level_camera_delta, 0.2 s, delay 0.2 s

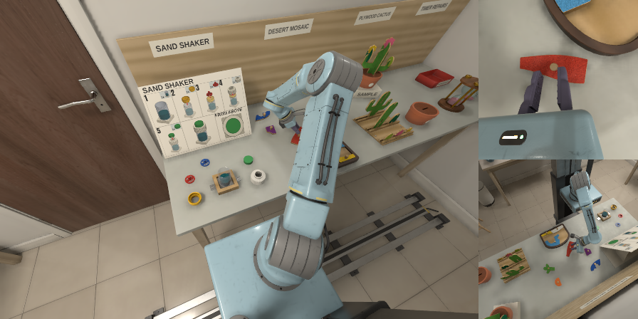R 272 601 630, 65 75 -10, -15 -1 -99, 25. Base. Camera 648, 0 79 61, 100 0 0

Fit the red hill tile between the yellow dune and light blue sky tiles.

R511514499500500500500 B500500500
